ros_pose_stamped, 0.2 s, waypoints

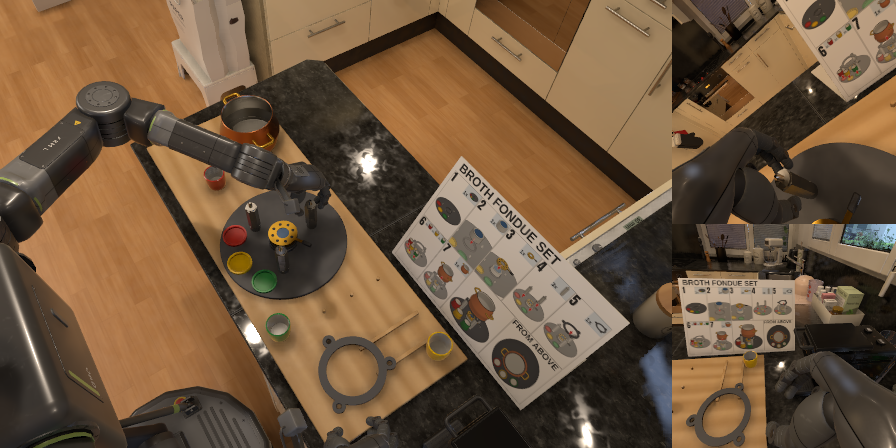R 366 -311 229, 22 48 -85, 91 -42 0, 35, tips 15 21 124, 24 71 125, 6 72 125, -10 40 66, -22 39 60. L 565 154 99, -1 -1 -100, -100 -2 1, 32, tips 15 -23 124, 24 -70 125, 7 -70 125, -10 -40 64, -22 -39 59. Base. Camera 244 -437 1074, 30 45 -84, 84 -55 0
right_pose: {position: {x: 0.3662, y: -0.3106, z: 0.2292}, orientation: {x: -0.812, y: -0.515, z: -0.232, w: 0.149}}
right_gripper: {position: 0.0352}
right_thumb: {thumb_x: 0.0149, thumb_y: 0.0213, thumb_z: 0.1244}
right_index: {index_x: 0.0241, index_y: 0.0715, index_z: 0.1251}
right_middle: {middle_x: 0.0062, middle_y: 0.0715, middle_z: 0.1250}
right_ring: {ring_x: -0.0099, ring_y: 0.0400, ring_z: 0.0661}
right_little: {little_x: -0.0215, little_y: 0.0393, little_z: 0.0597}
left_pose: {position: {x: 0.5645, y: 0.1537, z: 0.0985}, orientation: {x: 0.713, y: -0.701, z: 0.000, w: 0.005}}
left_gripper: {position: 0.0315}
left_thumb: {thumb_x: 0.0147, thumb_y: -0.0234, thumb_z: 0.1244}
left_index: {index_x: 0.0241, index_y: -0.0697, index_z: 0.1252}
left_middle: {middle_x: 0.0065, middle_y: -0.0700, middle_z: 0.1250}
left_ring: {ring_x: -0.0097, ring_y: -0.0403, ring_z: 0.0643}
left_little: {little_x: -0.0216, little_y: -0.0393, little_z: 0.0592}
base: {forward: 0.0000, left: 0.0000, turn_left: 0.000}

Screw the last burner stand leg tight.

right_pose: {position: {x: 0.3669, y: -0.3106, z: 0.2291}, orientation: {x: -0.811, y: -0.515, z: -0.232, w: 0.149}}
right_gripper: {position: 0.0350}
right_thumb: {thumb_x: 0.0150, thumb_y: 0.0213, thumb_z: 0.1244}
right_middle: {middle_x: 0.0062, middle_y: 0.0708, middle_z: 0.1249}
right_ring: {ring_x: -0.0099, ring_y: 0.0400, ring_z: 0.0659}
right_little: {little_x: -0.0213, little_y: 0.0393, little_z: 0.0597}
left_pose: {position: {x: 0.5655, y: 0.1533, z: 0.0988}, orientation: {x: 0.933, y: -0.359, z: -0.001, w: 0.001}}
left_gripper: {position: 0.0286}
left_thumb: {thumb_x: 0.0147, thumb_y: -0.0264, thumb_z: 0.1244}
left_index: {index_x: 0.0241, index_y: -0.0677, index_z: 0.1252}
left_middle: {middle_x: 0.0065, middle_y: -0.0680, middle_z: 0.1250}
left_ring: {ring_x: -0.0097, ring_y: -0.0404, ring_z: 0.0652}
left_little: {little_x: -0.0214, little_y: -0.0394, little_z: 0.0595}
base: {forward: -0.0001, left: 0.0000, turn_left: 0.001}
